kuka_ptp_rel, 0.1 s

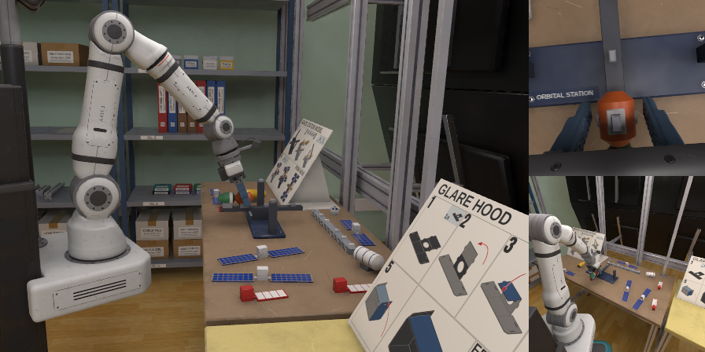R joints 10 3 134 -17 25 34, 464 -99 74, 31 -18 -93, -50 -87 0, 55. Torso joints 357. Base. Camera -297 -1170 429, 60 77 -21, 79 -61 2

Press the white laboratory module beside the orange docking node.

PTP_REL {A1 0.01, A2 -0.57, A3 -1.96, A4 0.81, A5 3.12, A6 0.62}
GRIP(59.9)
